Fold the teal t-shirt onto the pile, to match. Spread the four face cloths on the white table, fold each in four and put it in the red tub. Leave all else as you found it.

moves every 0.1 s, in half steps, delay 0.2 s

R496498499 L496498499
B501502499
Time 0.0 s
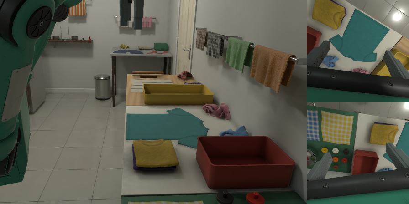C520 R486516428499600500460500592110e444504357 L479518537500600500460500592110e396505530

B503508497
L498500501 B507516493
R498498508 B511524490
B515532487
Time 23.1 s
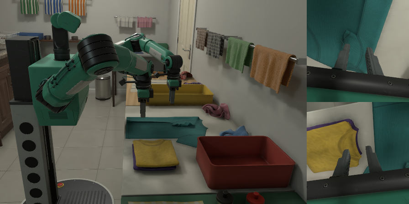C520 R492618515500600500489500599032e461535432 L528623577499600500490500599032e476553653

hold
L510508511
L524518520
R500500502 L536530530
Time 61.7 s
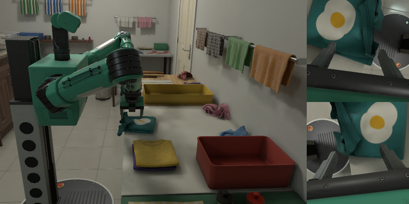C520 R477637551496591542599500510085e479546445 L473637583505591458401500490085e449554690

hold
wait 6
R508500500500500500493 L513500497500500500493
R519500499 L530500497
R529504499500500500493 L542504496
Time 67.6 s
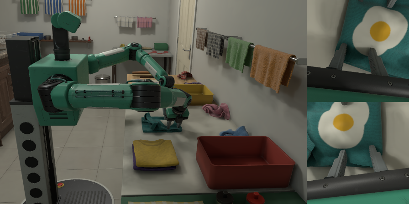C520 R531653558488591541596500528045e495575458 L529653585512590459404500472044e468571677

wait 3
L499502498
hold
L500502498
L500502498
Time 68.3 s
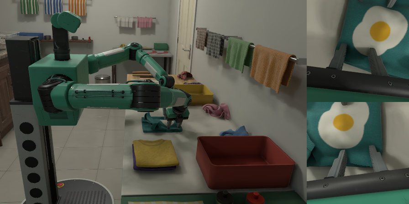C520 R531653558488591541596500528045e495575458 L529654585512590459404500473044e468572677

hold
hold
L499502498
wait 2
L498502500
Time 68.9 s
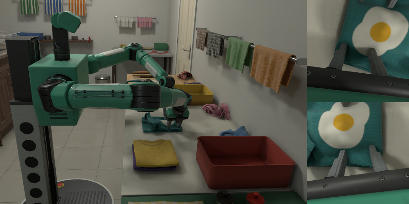C520 R531653558488591541596500528045e495575458 L529654585512590459404500472044e469572677

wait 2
R496496499500506500493
R494490499500514500500 L499504498
R490486499500520500493
R485486502500522500500
R474492504498518500493
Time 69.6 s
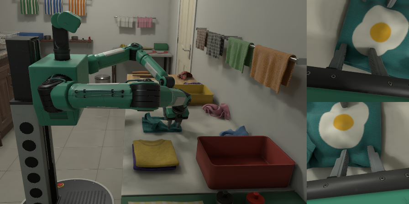C520 R531652558491591542598500521031e494572457 L529654585512590459404500472044e469572677

R464498505498512500500
R460504504500504500493
R456510501
R455508497500500500494e495490495
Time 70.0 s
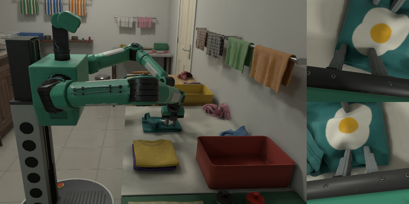C520 R525651559496591541600500510017e493568456 L529654585512590459404500472044e469572677

R455504497e495486497 L498504500
R453502496e494488492 L496504499
R454500494e494490492
R452500494e494490492
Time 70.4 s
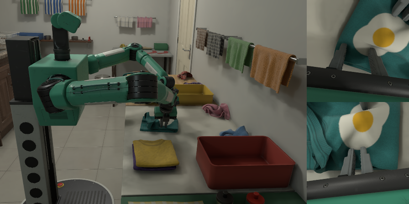C520 R516653559496591542600500510011e492565454 L529654585512590459404500473044e469572677

R452502494e495490495 L498504500
R454502494
R454502494
R452502496
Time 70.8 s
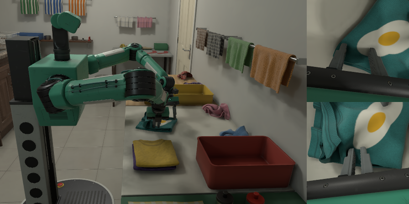C520 R506653558497591542600499510011e490562453 L529654584512590459404500473044e469572677

R452502496
R454502494
R454500494e496488501 L498506500
R452500496e497486503
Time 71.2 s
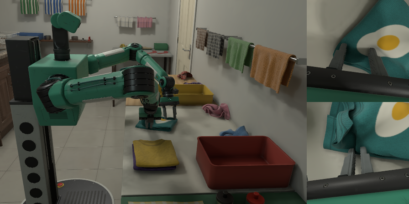C520 R497653557496591542600499510011e489560452 L529654584512590459404500473044e469572677

R453498496e497486503 L498504501
R468492496e496490499
R486484497e494492492 L498506500
R495472495e489490487
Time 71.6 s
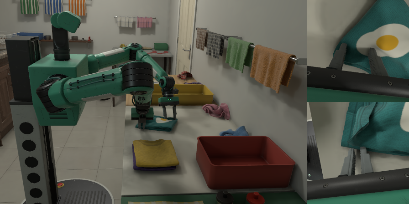C520 R487653556496591542600499510011e488556453 L529654584512590459404500473044e469572677

R500462492e486488482
R500460492e485488480
R500468494e489492487
R499482496
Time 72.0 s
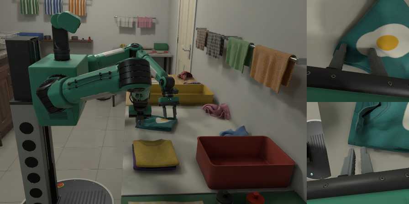C520 R487647554496591542600500510011e485553449 L529654584512590459404500473044e469572676

R499492498
hold
hold
hold
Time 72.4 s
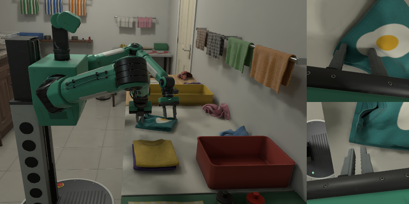C520 R486644554496591542600500510011e484552448 L529654584512590459404500473044e469572676

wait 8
L497490503
L495474505502500500500
L492462508502504500500
L487456509500512498500
L482456512500520500500
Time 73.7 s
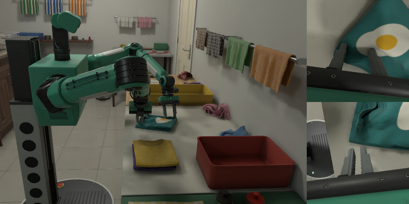C520 R487644554496591542600500510011e484552448 L529651585511591459404500473044e468570678

L476458513500526500500
L468464512502530500500
L462468511502530500500
L456472510500530500500
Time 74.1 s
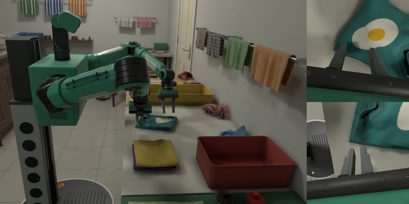C520 R487644554496591542600500510011e484552448 L525642587505591458401500488044e464569681

L450476508500530500500e486498515
L448482509502528500500e486496513
L449488508502526500500e489498512
L455494505500520500500
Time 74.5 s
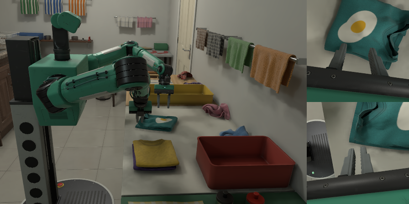C520 R487644554496591542600500510011e484552448 L515637590496591458401500510044e461568685

L466496504500514502500
L479498503500508502500
hold
hold
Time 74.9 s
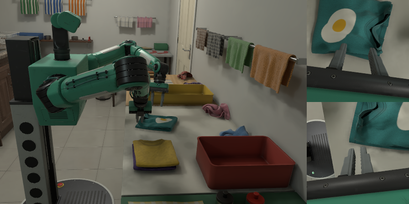C520 R487644554496591542600500510011e484552448 L507635591490591459403500524044e458569687

hold
R497498505502504500529 L492502500500500500496
R497496512502510500500 L484506500
R498494516502518500500 L475510502498502500500
R497492520502522500500 L470512505496502501500
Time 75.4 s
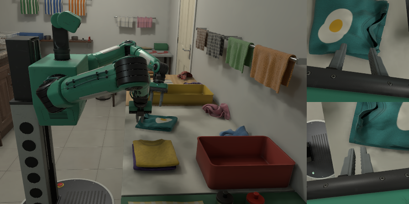C520 R486644554497590543600500508030e484551449 L506636591490591459403500524040e458569688

R496492526504526499500 L466514506496502501500
R496492526504528499500 L466514504496502501500
R496492526504526499500 L466512504
R497494522504524501500e504484532 L466512504498502501500
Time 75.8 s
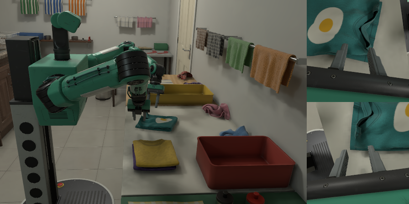C520 R486642559504589544600500491040e485546455 L500639592489590457403500526040e455572692

R497494518504518501500 L473510501498502501500e489506512
R497494512502514500500 L479508501e495502505
R499496506 Le497500503
hold
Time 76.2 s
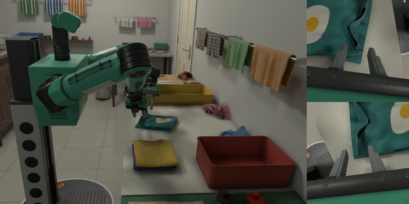C520 R486641564511588545597500475040e485544460 L494642593487589455404500527040e452573694

hold
hold
R498506500 L499504498
R500514500 L499510498
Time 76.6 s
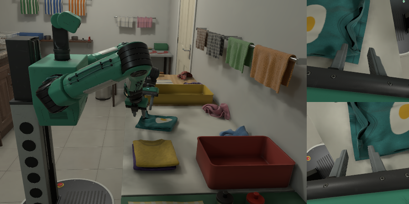C520 R486641564512588545596500473040e485544461 L493642593487589455404500527040e452573694

R501522502 L499518496498500500500
R501526502500502498500 L500524494
R501528502 L500526494
R501528502e515522512 L500524494
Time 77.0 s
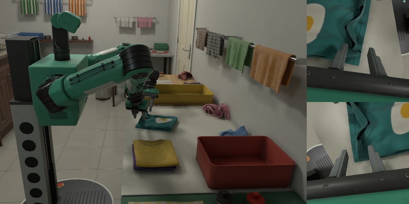C520 R487645565513588545596500473040e488547462 L493646592487588455404500527040e453575694

R501524502e512518511 L501520496
R500516502e509514506 L501514496
R498508501e505510503 L499506498
Re504506501
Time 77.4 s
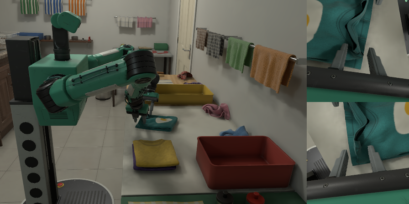C520 R487651566513588545596500472040e490551464 L494650591487588455404500527040e454577693

hold
R499498498
R499500498500500500493 L498500500500502500493
hold
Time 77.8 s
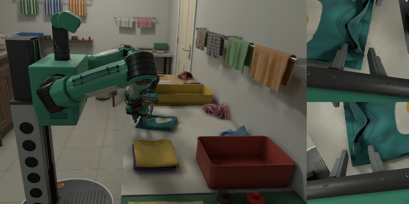C520 R487651566513588545596500472040e490552464 L493651591487588455404500527040e454577693

R498498500500500500493
R498498500 L499498498500500500493
R498498500500500500493
L498498500500500500493
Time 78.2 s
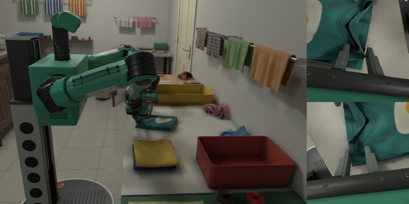C520 R487651566513588545596500472027e490552464 L493651591487588455404500528026e454577693

R498498500500500500493
L498498500500500500493
R498498500500500498495
R499500498 L499498498500500500495
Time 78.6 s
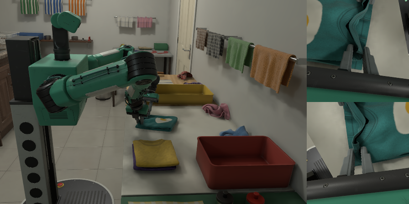C520 R487651566513588545596500472013e490551464 L493651591487588455404500528012e454577693

R499500498500500500497
L498498500500500498497
R498498500500500500497
hold
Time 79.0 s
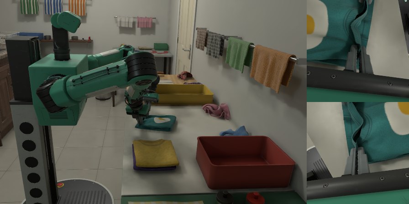C520 R487651566513588545596500472003e490552464 L494651591487588455404500528003e454577693

hold
R498500500500500500504
L499498498500500500504
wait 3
R500492498499500496500 L501492502499500496500
R501484496499500489500 L503484505498500491500
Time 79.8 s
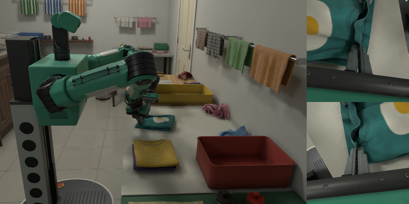C520 R487651566513588545596499472002e491552464 L494651591487588455404500528003e454577693

R503476497496500483500e492478506 L506476508496500484500
R505470495495500480500e491472512 L510470511495498480500e472488520
R505468495493500478500e491472512 L512468511493498478500
R505470495493500478500e493478513 L512468511493500478500
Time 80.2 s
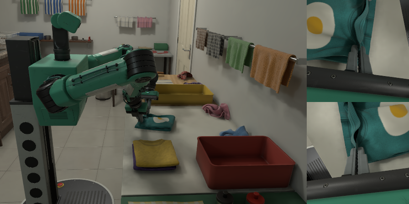C520 R489647565523588543596489473002e489548465 L495646593496588452404511527003e450576696

R505476495496500483500e491480510 L510474509496500483500
R505480497497500487500e494484507 L507480506497500487500
R501490496498500493500 L502490500498500491500
hold
